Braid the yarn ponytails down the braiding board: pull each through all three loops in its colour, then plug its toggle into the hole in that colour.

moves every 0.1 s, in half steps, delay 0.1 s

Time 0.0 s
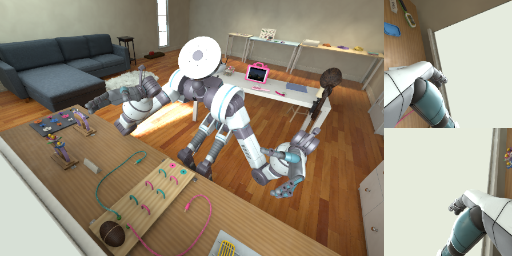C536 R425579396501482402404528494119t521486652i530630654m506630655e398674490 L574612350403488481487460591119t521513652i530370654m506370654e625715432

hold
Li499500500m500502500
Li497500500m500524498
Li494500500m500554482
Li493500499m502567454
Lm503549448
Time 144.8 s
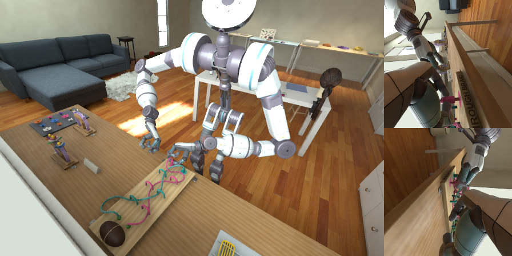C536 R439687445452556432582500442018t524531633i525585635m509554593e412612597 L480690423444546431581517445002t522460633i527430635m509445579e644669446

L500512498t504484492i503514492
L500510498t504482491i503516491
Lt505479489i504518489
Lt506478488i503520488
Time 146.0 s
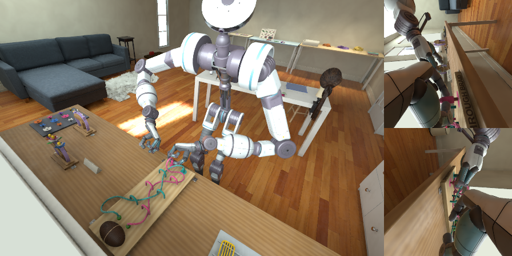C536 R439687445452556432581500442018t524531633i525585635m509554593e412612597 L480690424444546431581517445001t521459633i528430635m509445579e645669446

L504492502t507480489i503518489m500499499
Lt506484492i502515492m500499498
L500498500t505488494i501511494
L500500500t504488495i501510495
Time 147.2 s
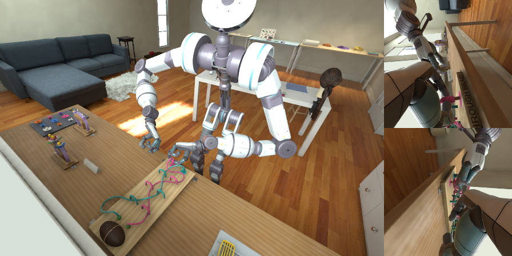C536 R439687445452556432582500442018t524531633i525585635m509554593e412612597 L481689424444546431582517445003t523459633i527430636m509444578e645668446

L498494498
L498494498
L500494498
L500496498
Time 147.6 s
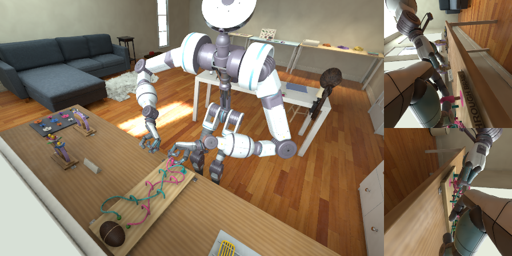C536 R439687445452556432581500442018t524531633i525585635m509554593e412612597 L480688423444546431581517445003t523459633i527430636m509444578e645668445

L500498498
hold
L502500500
L500500502
L498500502
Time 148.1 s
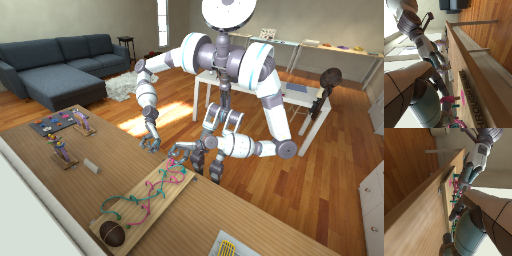C536 R439687445452556432581500442018t524531633i525585635m509554593e412612597 L481688423444546431582517445003t523459633i527430636m509444578e645668444

hold
hold
L502500498
hold
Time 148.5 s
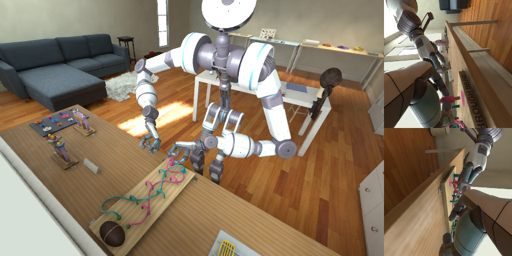C536 R439687445452556432581500442018t524531633i525585635m509554593e412612597 L480688423444546431582517445003t523459633i527430636m509444578e645668445

L500500500
hold
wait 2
Lt502494497i501506497
Lt499500500i500501500
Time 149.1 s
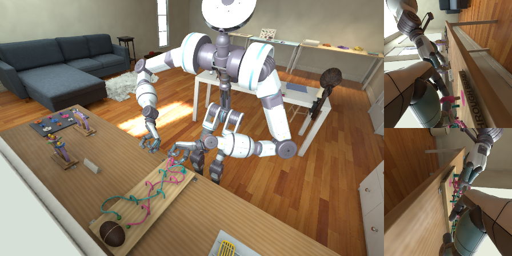C536 R439687445452556432581500442018t524531633i525585635m509554593e412612597 L480688423444546431582517445003t523459633i527430636m509444578e645668444

L500498498t500501500i500499500
hold
L500500500t501500499i500499499
Lt501501499
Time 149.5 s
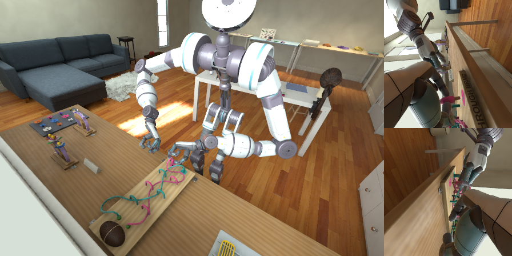C536 R439687445452556432581500442018t524531633i525585635m509554593e412612597 L480687423444546431582517445005t522461634i527428636m509444578e645668444

Lt500505499i499495499m500500501
Lt501506500i499491499m500501506
Lt501504501i499492500m500503509
L498500500t501499501i500503501m500502513
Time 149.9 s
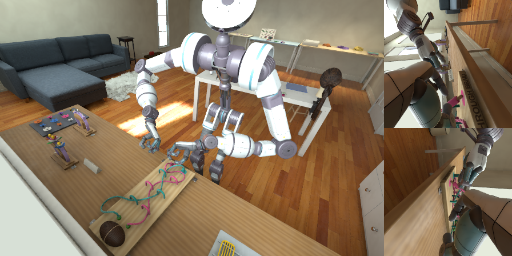C536 R439687445452556432581500442018t524531633i525585635m509554593e412612597 L480687423444546431582517445013t523466633i526421635m509444581e645668444

L496502496t500496500i500504500
L494506494t500495500i500505500
L494504494t500495500i500505500
hold
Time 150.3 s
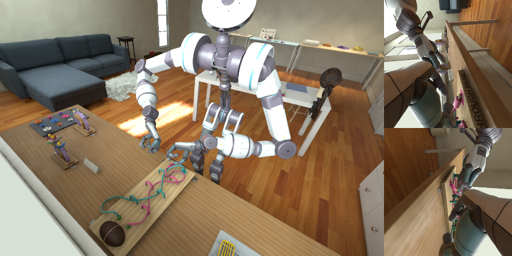C536 R439687445452556432581500442018t524531633i525585635m509554593e412612597 L479688422444546431582517445007t524462633i526425635m509446592e644668444

Li501505500
Lt500497500i501506500
Lt500496500
Lt500496500i500505500
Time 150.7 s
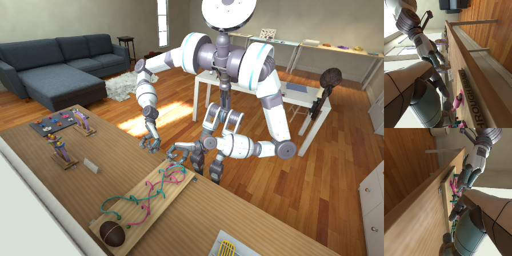C536 R439687445452556432581500442018t524531633i525585635m509554593e412612597 L479688422444546431582517445000t524459634i527431636m509446593e644668444

Lt500495500
Lt500495500
Lt500495500
L500502500t500495500
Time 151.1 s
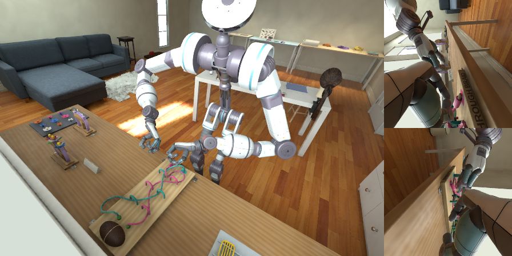C536 R439687445452556432582500442018t524531633i525585635m509554593e412612597 L479688422444546431582517445000t524453634i528435636m509446593e644668444

L500504500t500498498i500502498
L500508500t501496497i501505497m500501496
L500510498t501499498i501503498
L502510498m500500496
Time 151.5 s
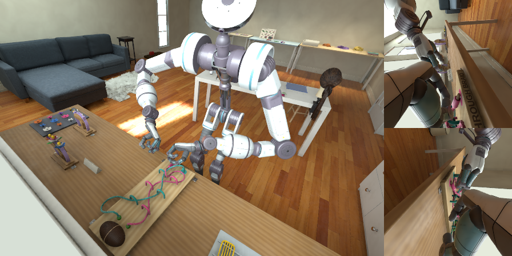C536 R439687445452556432581500442018t524531633i525585635m509554593e412612597 L479689422444546431582517445000t524451633i528436635m509446591e644669444

L502510498m500500497
L500510498m500499497
hold
hold
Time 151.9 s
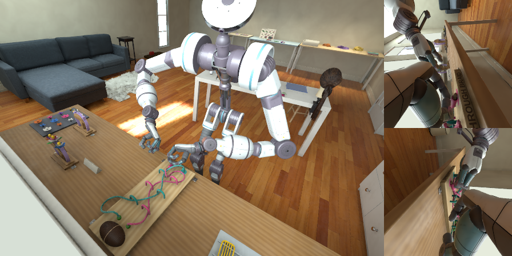C536 R439687445452556432582500442018t524531633i525585635m509554593e412612597 L479691422443545431581518445000t524452633i528436635m509446586e644669445

L500496502
L500490504
L500490502i500501500
hold
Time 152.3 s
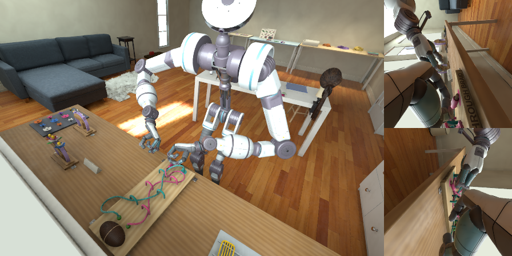C536 R439687445452556432582500442018t524531633i525585635m509554593e412612597 L479690422444546431582517445000t524452633i528436635m509446586e644669445

L500498500
Li500501499
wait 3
L500498500
hold
hold
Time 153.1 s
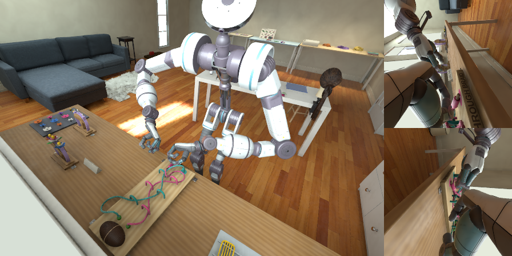C536 R439687445452556432582500442018t524531633i525585635m509554593e412612597 L479689422444546431582517445000t524452633i528435635m509446586e644669444

Lt500499499
hold
L498498500502500498500t500501500i500499500
L500492500504500496500t500506501i499492501m500500503
L500490498511498491500t500512501i498484500m500500506
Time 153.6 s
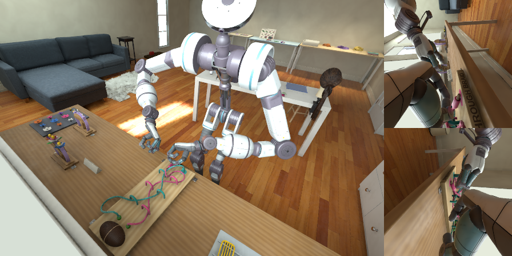C536 R439687445452556432581500442018t524531633i525585635m509554593e412612597 L479689422444547431582517445000t524453633i528434635m509446586e644669444

L498496496525494482500t500514502i498483500m500500507
L496500494534494473500t500510501
L493502492538494467500t500504500i499496500
L495502490539494465500
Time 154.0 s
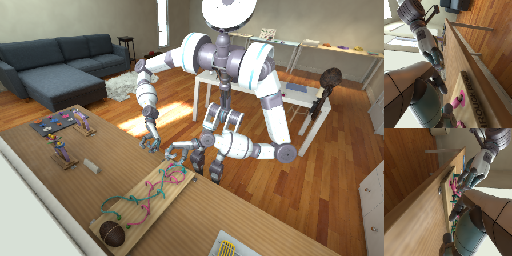C536 R439687445452556432581500442018t524531633i525585635m509554593e413612597 L479688422455566440586515451015t524466634i526417635m509446593e639667434

L495502492541492465500
L495500492541492465500
L495502490541492465500
L495502488542492467500
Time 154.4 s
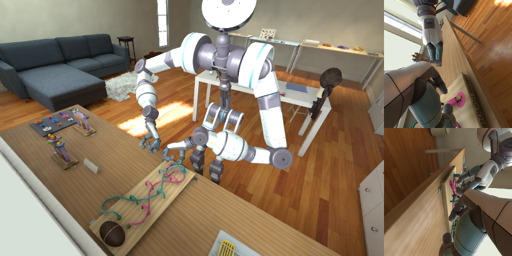C536 R439687445452556432581500442018t524531633i525585635m509554593e413612597 L479690421477589461591506459015t524466634i526417635m509446593e626666420

L493502490542492467500
L495502490541492465500
L495502490541492465500
L495502492538494469500
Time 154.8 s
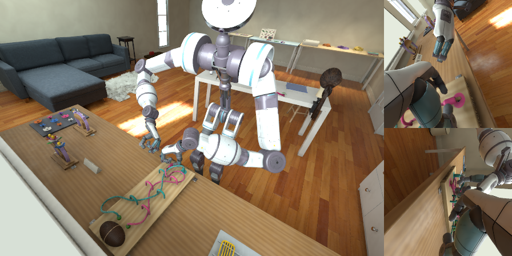C536 R439687445452556432581500442018t524531633i525585635m509554593e413612597 L480691420502599489594494465015t524466634i526417635m509446593e612664412

L496500494528494476500
L498500496519496485500
hold
L500500498
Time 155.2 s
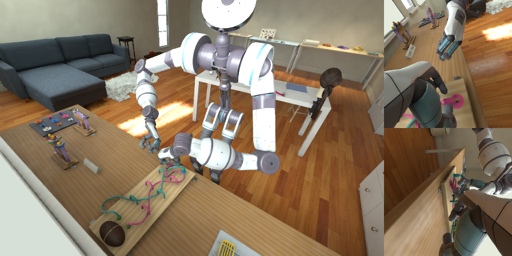C536 R439687445452556432581500442018t524531633i525585635m509554593e412612597 L479691420517598509593487466015t524466634i526417635m509446593e602663408

hold
hold
hold
L498512498
L498522494t500498499i500502500
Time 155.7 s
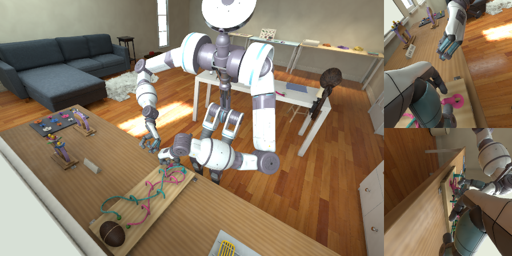C536 R439687445452556432581500442018t524531633i525585635m509554593e412612597 L479691420517598509593487466015t524466634i526417635m509446593e602663408

L498526494t500495499i501505500
L498522496t500495500
L500514500i501505500
L500504500i500505500
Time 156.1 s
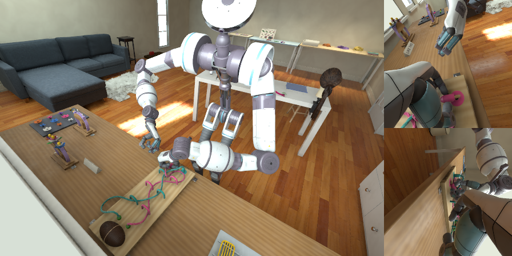C536 R439687445452556432581500442018t524531633i525585635m509554593e412612597 L479696419517598509593487466008t524462633i526422635m509446593e602664409

Lt500499500i500505500
Lt500498500i500505500
Lt500497500i501505500
Lt500499499i500502499m500500499
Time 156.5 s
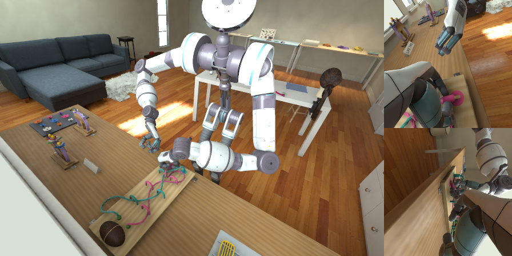C536 R439687445452556432582500442018t524531633i525585635m509554593e412612597 L479696419517598509593487466004t524461634i527427636m509446593e602664409

Lt500495498i501505498m500500497
L500500500498500500500t500492496i501507496m500501496
L502494502494504506500t501492497m500501496
L504486506489510517500i501507497m500500496
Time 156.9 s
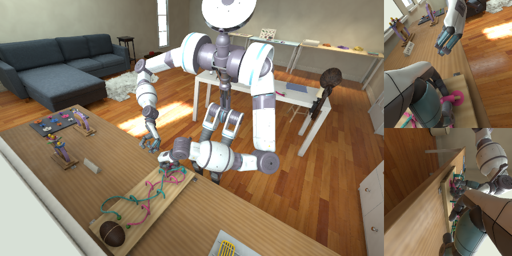C536 R439687445452556432581500442018t524531633i525585635m509554593e412612597 L479696419516598507593487466002t524460633i527428635m509446590e602664409

L507478510482516527500m500500496
L507476512474518534500m500500496
L509480511466512535500m500500496
L507488512462506533500e561510536
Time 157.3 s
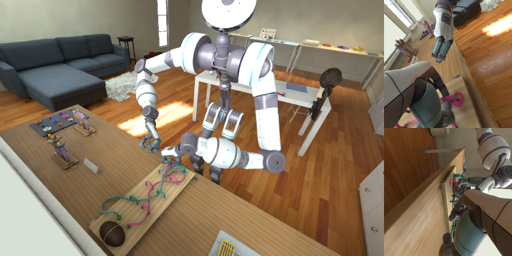C536 R439687445452556432582500442018t524531633i525585635m509554593e412612597 L479692420496599491590500457002t524460633i527428635m509446585e611663410

L505492510460504533500t501492497i501507497m500500496
L505494510460502533500
L505494510458502533500
L505494512458502533500m500499498
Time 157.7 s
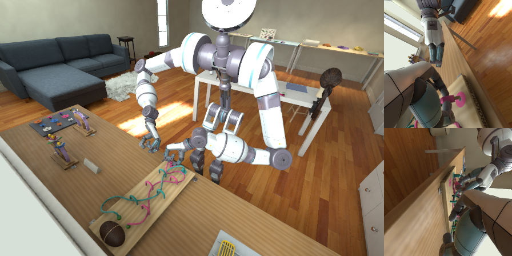C536 R439687445452556432582500442018t524531633i525585635m509554593e412612597 L479689421473589463588508454002t524459633i527428636m509446581e624665418

L505494512458502533500
L505496510458500533500
L505496510458500533500
L505496510460502531500
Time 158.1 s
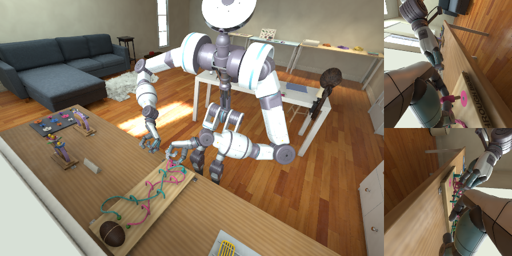C536 R439687445452556432582500442018t524531633i525585635m509554593e412612597 L479687422454565440585514449002t524459633i527428636m509445579e636668432

L505498510466502525500
L502502506475500518500
L500502502487500511500
L500502500
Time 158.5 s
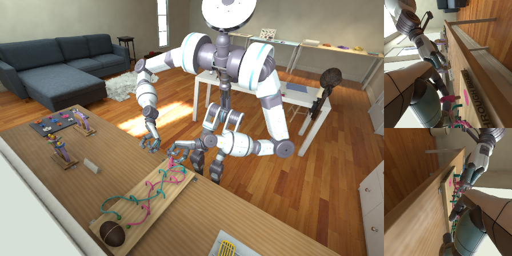C536 R439687445452556432582500442018t524531633i525585635m509554593e412612597 L480686423444543429582515445002t524459633i527428636m509445579e644670448

hold
hold
L500510500498500496500t501490496i502510495m500499500
L502516502495498492500t502483492i503516491m500499501
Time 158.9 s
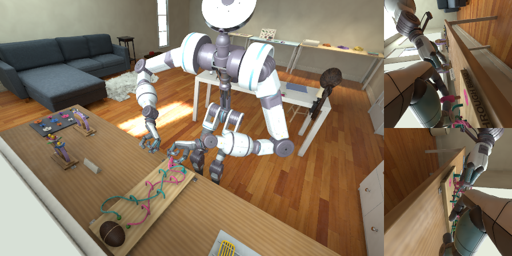C536 R439687445452556432582500442018t524531633i525585635m509554593e412612597 L480686423444542429582515445002t524459633i527428636m509445579e644670450

L502514500t504476487i505523486
Lt504476487
Lt504475487i505523486m500500499
Li505522486
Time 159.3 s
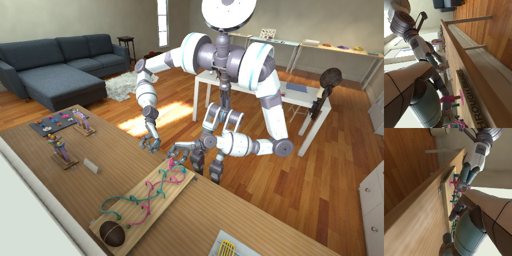C536 R439687445452556432581500442018t524531633i525585635m509554593e412612597 L480688423446542427583512445002t524459633i527429635m509444580e644671451

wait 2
L498502500
L498504500
L500506500
L500506500
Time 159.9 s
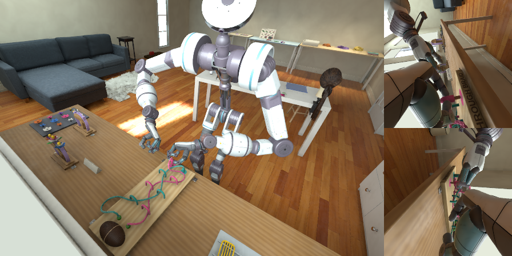C536 R439687445452556432581500442018t524531633i525585635m509554593e412612597 L480689423446542427583512445001t524458633i527429635m509444579e643671451

L500506500
hold
hold
hold
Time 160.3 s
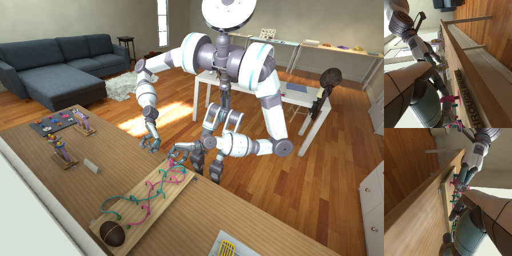C536 R439687445452556432582500442018t524531633i525585635m509554593e412612597 L480690423446542427583512445001t524458633i527429635m509444579e644671451

L500504500
L500508500
L502510500
L502510500
hold
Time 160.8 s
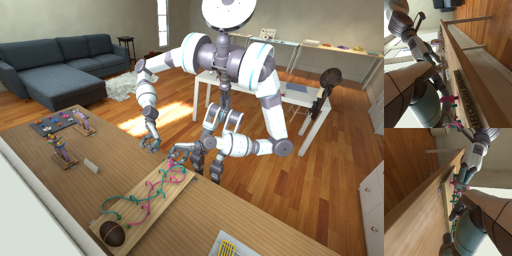C536 R439687445452556432581500442018t524531633i525585635m509554593e412612597 L480690423446542427583512445001t523458633i527429635m509444579e644671452

L500508498
hold
hold
L502504500498500502500
